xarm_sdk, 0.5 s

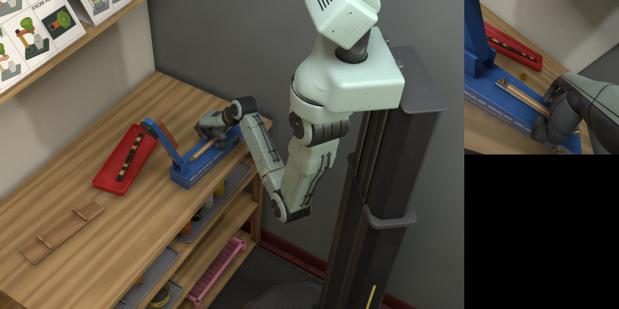R 298 -464 59, 0 -2 -100, 69 -73 2, 18, tips 22 30 129, 23 83 130, 7 53 89, -13 49 79. Base. Camera 405 981 1531, -8 -68 -73, -99 12 0
arm.set_servo_cartesian([298.5, -463.5, 59.4, 179.1, 0.7, 43.4])
arm.set_gripper_position(135)
arm.move_thumb(22.1, 30.2, 128.6)
arm.move_index(22.8, 82.6, 129.9)
arm.move_middle(7.5, 52.7, 88.6)
arm.move_ring(-13.3, 48.7, 79.2)
base.move(0.0, 0.0, 0.0)

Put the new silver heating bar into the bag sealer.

arm.set_servo_cartesian([299.7, -463.7, 77.3, 179.2, 0.7, 43.9])
arm.set_gripper_position(123)
arm.move_thumb(21.8, 29.4, 128.9)
arm.move_index(22.8, 83.0, 130.4)
arm.move_middle(8.3, 52.7, 90.0)
arm.move_ring(-13.3, 48.7, 79.7)
